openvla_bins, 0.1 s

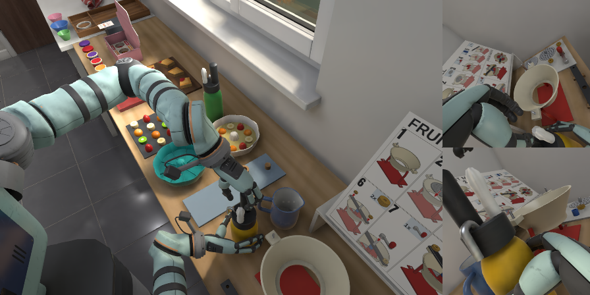R 61 204 740, 67 -42 62, 74 48 -48, 81, tips 12 -10 103, 18 89 104, 3 90 106. L 37 110 593, 7 65 76, -88 -31 35, 28, tips 12 -19 104, 18 -60 106, 3 -60 105. Base. Camera 1594, -7 -65 -76

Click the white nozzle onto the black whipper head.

126 130 126 128 128 128 255 128 128 128 128 128 128 128 128 128 128 125 124 128 129 127 93 128 128 128 128 127 128 128 127 128 128 128 128
